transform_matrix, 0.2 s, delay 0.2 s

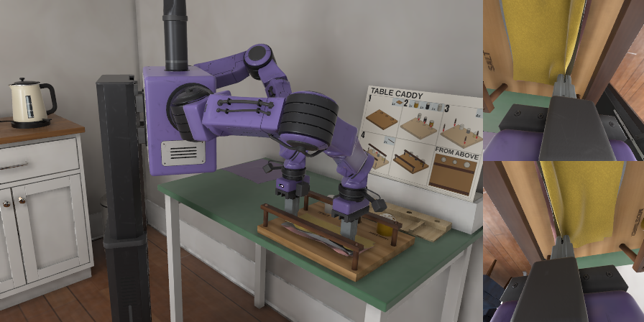R 451 -280 60, 0 1 -100, 89 46 1, 2. L 360 -108 59, 0 0 -100, -89 -46 0, 2. Base. Camera -49 -1147 567, 23 93 -29, 97 -24 1
right matrix: -0.461 0.887 0.004 0.451 0.887 0.461 0.005 -0.280 0.003 0.006 -1.000 0.060; gripper: 0.002
left matrix: 0.462 -0.887 0.003 0.360 -0.887 -0.462 -0.001 -0.108 0.002 -0.002 -1.000 0.059; gripper: 0.002
base: 0.000 0.000 0.000

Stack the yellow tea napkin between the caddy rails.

right matrix: -0.461 0.887 0.001 0.445 0.887 0.461 -0.003 -0.284 -0.003 0.000 -1.000 0.060; gripper: 0.017
left matrix: 0.469 -0.883 0.002 0.354 -0.883 -0.469 -0.001 -0.111 0.002 -0.002 -1.000 0.060; gripper: 0.017
